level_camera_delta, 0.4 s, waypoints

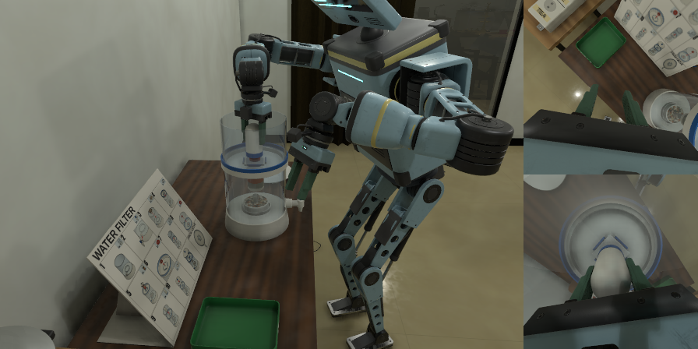R -37 439 1106, 0 100 0, 81 0 -58, 53. L 72 447 780, -36 91 -19, -46 0 89, 44. Base. Camera 761, -1 46 89, 100 3 0

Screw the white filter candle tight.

R499500500500597500490 L500500500 B500500500
